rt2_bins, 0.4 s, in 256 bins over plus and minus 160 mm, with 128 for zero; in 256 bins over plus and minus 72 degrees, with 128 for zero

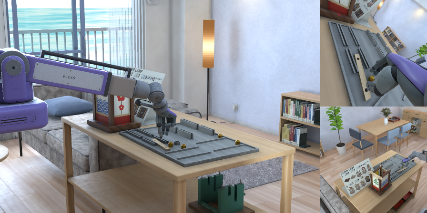R 676 -31 854, 0 0 -100, 84 54 0, 26, tips 15 27 122, 24 68 123, 6 68 123, -9 31 78, -18 32 70. Base. Camera -415 -1712 1399, 53 82 -21, 84 -54 -1

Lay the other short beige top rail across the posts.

0 128 134 130 128 128 101 184 128 128 128 128 128 128 128 128 128 128 128 129 128 128 128 128 128 128
